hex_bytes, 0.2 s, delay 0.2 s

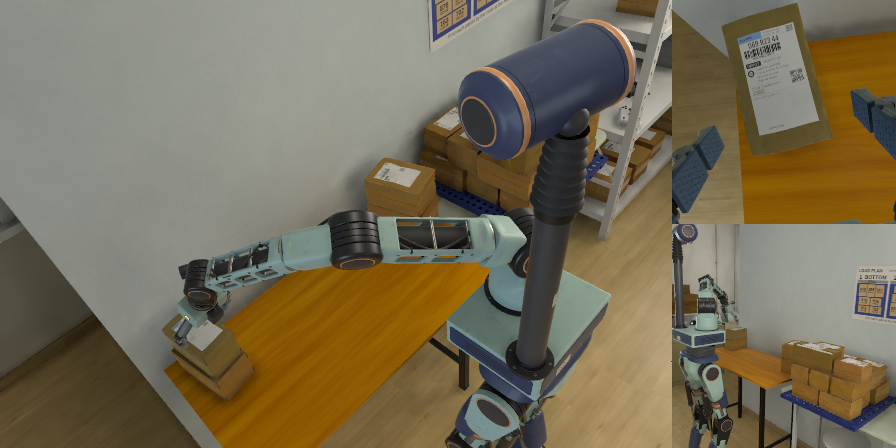R -502 1025 775, -35 89 28, 63 0 78, 122. Base. Camera 2027, -11 68 72, 99 16 0

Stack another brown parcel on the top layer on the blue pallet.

8707EF95580083180A1DB800800800
